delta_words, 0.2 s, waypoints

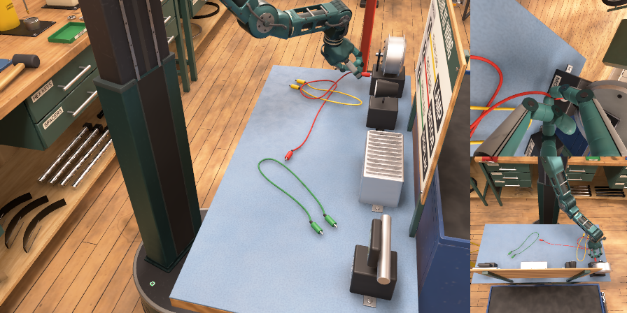R 353 728 1274, 61 79 6, 74 -55 -38, 17, tips 0 29 104, 9 5 149, -9 5 149. Base. Camera 779, -4 64 77, 100 6 0

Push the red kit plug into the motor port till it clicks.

R right 12 down 2 near 3 tipleft 1 close 15t500500500i487492491m513492491 B500500500
